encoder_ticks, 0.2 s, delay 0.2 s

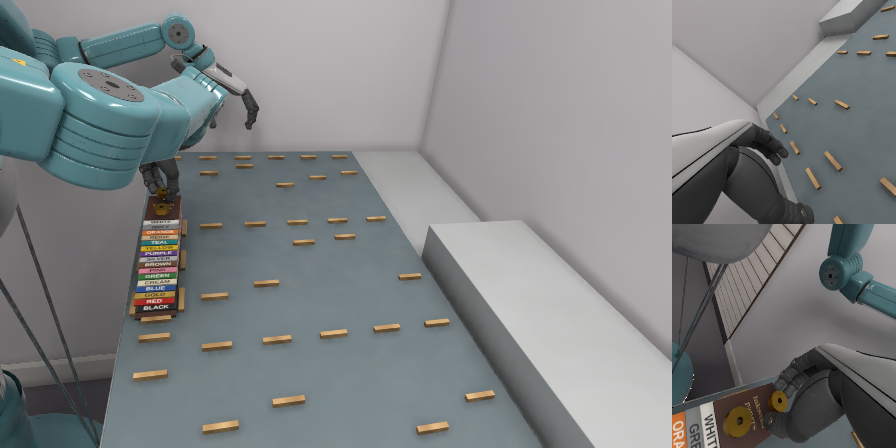R joints 69 -8 -92 66 97 -58 -58, 337 169 85, 1 -1 -100, -55 84 -1, 28, tips 15 25 124, 23 68 125, 6 69 125. L joints 10 39 11 97 42 -71 -4, 473 459 104, 0 0 -100, -100 0 0, 66, tips 15 -7 124, 21 -87 126, 4 -87 125. Torso joints 363. Base. Camera 413 -629 512, 26 81 -52, 97 -24 10
2837,1954,999,2798,3146,1383,1392,28,15,25,124,23,68,125,6,69,125,2158,2495,2176,3157,2523,1244,2002,66,15,-7,124,21,-87,126,4,-87,125,363,0,0,2048

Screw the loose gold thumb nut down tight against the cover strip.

2833,1853,1031,2603,3223,1216,1092,28,15,26,124,23,68,125,6,69,125,2158,2495,2176,3156,2523,1244,2001,65,15,-7,124,21,-87,126,4,-87,125,363,0,0,2048
